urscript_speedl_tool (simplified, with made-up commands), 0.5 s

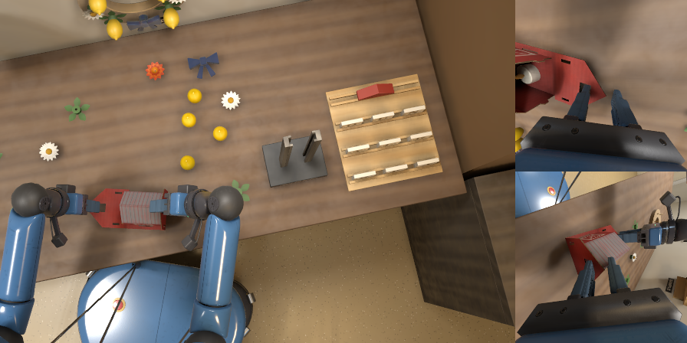R -238 1309 119, -74 67 3, -67 -74 2, 27. L -441 1391 127, 24 97 2, -97 24 3, 40. Base. Camera 1410, -1 99 15, 100 1 0

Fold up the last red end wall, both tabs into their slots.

right: speedl(in_tool([0.000, 0.000, 0.000, 0.00, 0.00, 0.00]), a=5)
right: rq_move(185)
left: speedl(in_tool([0.002, -0.021, 0.001, 0.01, -0.03, 0.01]), a=5)
left: rq_move(146)
set_base([0.000, 0.000, 0.000])
